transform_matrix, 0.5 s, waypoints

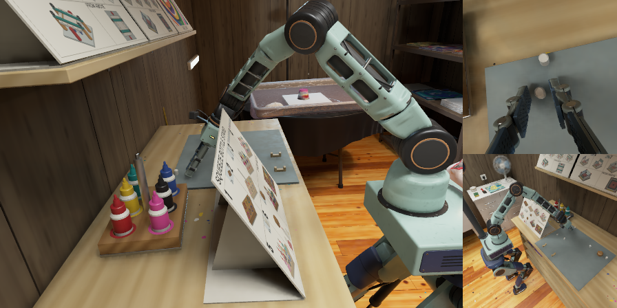R 612 -290 885, 56 2 -83, 4 -100 0, 29. Base. Camera 432 651 1342, 4 -92 -40, -100 -1 -7
matrix: 0.826 0.037 0.562 0.612 0.032 -0.999 0.019 -0.290 0.562 0.003 -0.827 0.885; gripper: 0.029
base: 0.000 0.000 0.000

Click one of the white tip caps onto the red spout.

gripper: 0.009
